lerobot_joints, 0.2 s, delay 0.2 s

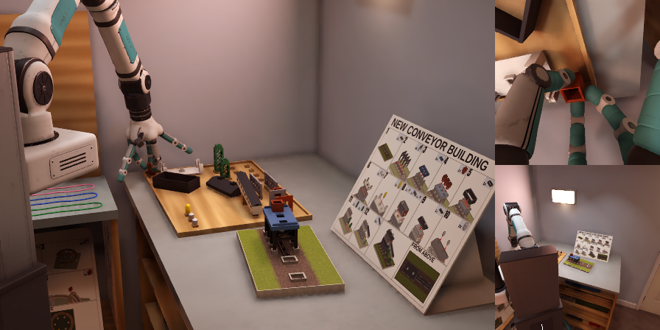R joints -15 45 101 -4 23 -49, 628 145 38, 19 2 -98, 36 93 9, 21, tips 0 -19 148, 113 -37 129, 10 13 147, -12 17 147, -113 -37 129. Torso joints 763. Base. Camera -912 -1141 661, 81 50 -30, 52 -85 -2
{"j1.pos": -15.0, "j2.pos": 45.4, "j3.pos": 100.6, "j4.pos": -4.5, "j5.pos": 23.1, "j6.pos": -49.3, "grip.pos": 14, "thumb_x.pos": 0.0, "thumb_y.pos": -18.9, "thumb_z.pos": 147.6, "index_x.pos": 113.0, "index_y.pos": -36.8, "index_z.pos": 128.9, "middle_x.pos": 9.7, "middle_y.pos": 13.0, "middle_z.pos": 147.3, "ring_x.pos": -12.3, "ring_y.pos": 17.1, "ring_z.pos": 147.0, "little_x.pos": -112.8, "little_y.pos": -36.8, "little_z.pos": 129.2, "t1.pos": 762.6, "forward.pos": 0.0, "left.pos": 0.0, "turn_left.pos": 0.0}

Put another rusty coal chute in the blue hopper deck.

{"j1.pos": -15.0, "j2.pos": 45.0, "j3.pos": 100.7, "j4.pos": -4.4, "j5.pos": 23.4, "j6.pos": -49.3, "grip.pos": 3, "thumb_x.pos": 0.0, "thumb_y.pos": -11.3, "thumb_z.pos": 144.5, "index_x.pos": 105.7, "index_y.pos": -34.7, "index_z.pos": 135.1, "middle_x.pos": 8.8, "middle_y.pos": 13.1, "middle_z.pos": 145.3, "ring_x.pos": -8.8, "ring_y.pos": 10.2, "ring_z.pos": 144.5, "little_x.pos": -106.5, "little_y.pos": -35.0, "little_z.pos": 135.4, "t1.pos": 762.6, "forward.pos": 0.1, "left.pos": 0.0, "turn_left.pos": 0.0}
